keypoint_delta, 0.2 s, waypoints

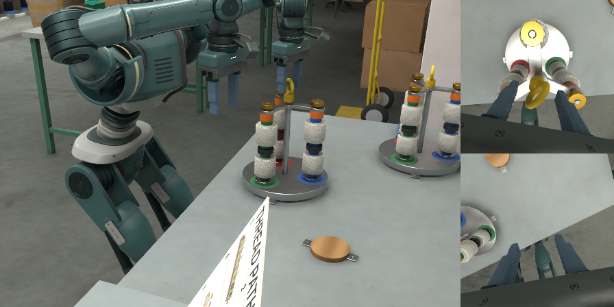R -12 367 1058, 0 100 0, -60 0 -80, 53. L 158 410 1336, 0 100 0, -63 0 -77, 57. Base. Camera 698, 0 41 91, 100 0 0

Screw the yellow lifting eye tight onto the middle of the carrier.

R500500500 L500501500531499485469499516 B500500500
